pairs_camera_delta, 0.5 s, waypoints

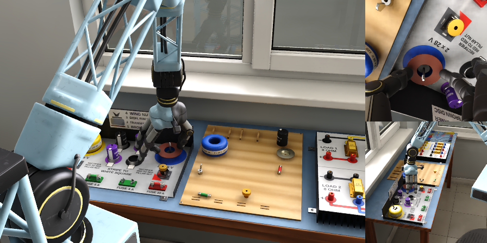R -45 78 1409, 0 78 62, -96 17 -21, 54, tips 0 -39 176, 30 98 175, 0 38 178, -30 95 176. Base. Camera 841, -4 -85 -52

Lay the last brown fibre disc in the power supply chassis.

position x=+3 y=+5 z=+4 rotation rx=-2.9 ry=+0.6 rz=-0.7 grip=-15 thumb thumb_x=+0 thumb_y=+13 thumb_z=-3 index index_x=+0 index_y=+0 index_z=+0 middle middle_x=+0 middle_y=-21 middle_z=-6 ring ring_x=+0 ring_y=+0 ring_z=+0 | base forward=+0 left=+0 turn_left=+0.0
